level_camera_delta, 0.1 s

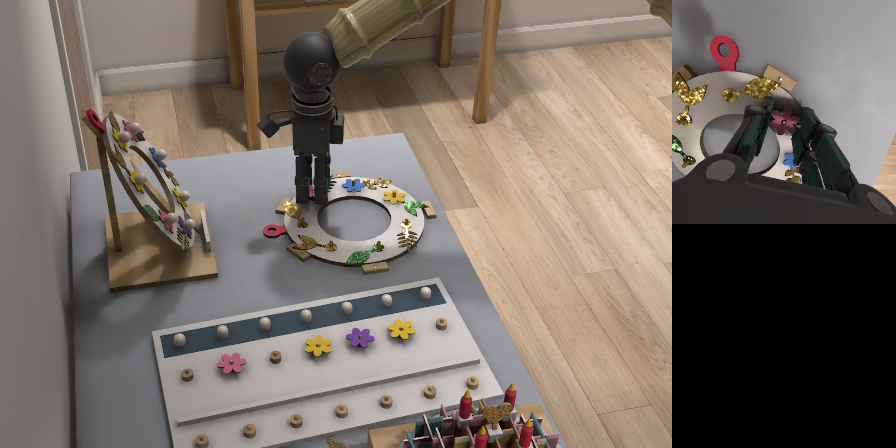R -30 928 1278, 0 100 1, 7 -1 100, 34. Camera 961, 1 62 79, 100 -1 0

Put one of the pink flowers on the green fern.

R500503500500500500496
